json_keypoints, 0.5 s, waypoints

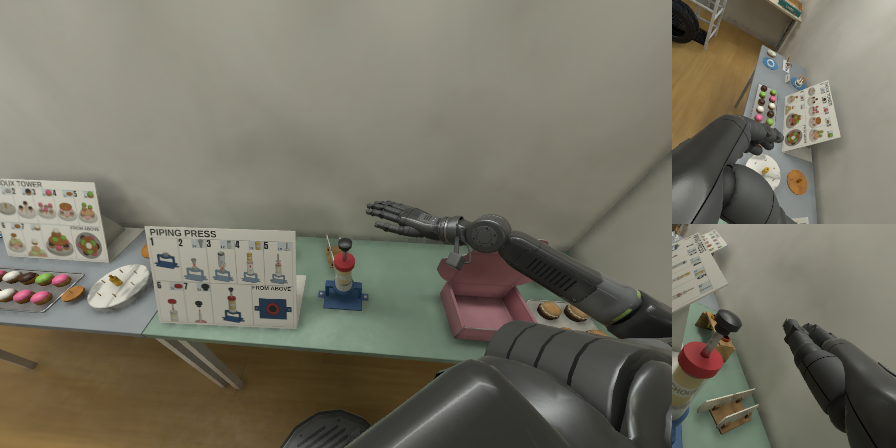R 366 -372 247, 43 20 -88, 81 36 47, 30, tips 55 104 74, 27 143 97, 4 154 102, -18 145 97, -40 124 85. L 492 300 544, 83 -37 -43, -29 -93 23, 96, tips 15 12 123, 21 -106 124, 4 -106 125, -13 -107 122, -28 -104 102. Base. Head -28 42. Camera 62 -41 683, 66 -35 -67, -47 -88 0
{"right": {"points": [313.8, -396.1, 353.1, 345.5, -381.2, 235.7, 385.6, -363.5, 259.3], "thumb": [55.1, 103.6, 74.3], "index": [26.8, 143.1, 97.2], "middle": [4.2, 153.5, 101.7], "ring": [-17.8, 144.8, 97.3], "little": [-39.9, 123.7, 84.5]}, "left": {"points": [392.3, 343.9, 594.9, 474.6, 246.2, 557.0, 508.5, 353.9, 530.4], "thumb": [15.0, 12.0, 123.1], "index": [21.1, -105.7, 124.2], "middle": [4.0, -106.2, 125.3], "ring": [-12.6, -106.9, 121.5], "little": [-28.1, -104.4, 102.2]}, "base": [0.0, 0.0, 0.000], "head": [-0.489, 0.732]}

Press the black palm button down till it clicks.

{"right": {"points": [315.2, -397.5, 352.2, 346.2, -383.0, 234.4, 386.8, -365.0, 258.0], "thumb": [55.3, 103.4, 75.0], "index": [26.9, 143.2, 97.1], "ring": [-17.7, 144.7, 97.1], "little": [-40.0, 124.8, 83.6]}, "left": {"points": [393.1, 344.3, 595.0, 475.4, 246.6, 557.0, 509.2, 354.3, 530.3]}, "base": [0.0, 0.1, 0.000]}
